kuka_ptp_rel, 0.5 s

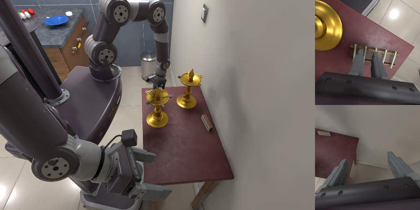R joints 30 -18 28 144 108 38 11, 366 -216 380, 74 24 -63, 51 -81 28, 94. L joints 45 32 57 84 -7 18 -4, 240 380 64, -17 -12 -98, -56 83 0, 22. Torso joints 805. Base. Camera 394 -364 795, -12 66 -74, 98 19 1

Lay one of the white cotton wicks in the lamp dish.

L: PTP_REL {A1 -0.50, A2 3.28, A3 0.91, A4 -2.15, A5 -0.50, A6 -1.95, A7 1.04}
L: GRIP(17.1)
